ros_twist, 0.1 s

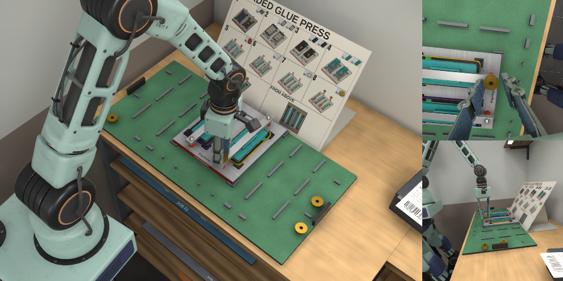R 432 -99 79, -1 0 -100, -97 -24 1, 37. Base. Camera -250 -516 1137, 52 34 -78, 56 -83 1

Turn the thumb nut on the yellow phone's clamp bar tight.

twist: {linear: {x: 0.004, y: 0.005, z: 0.001}, angular: {x: 0.04, y: -0.01, z: 2.24}}
gripper: {position: 0.037}
cmd_vel: {linear: {x: 0.000, y: 0.000}, angular: {z: 0.00}}
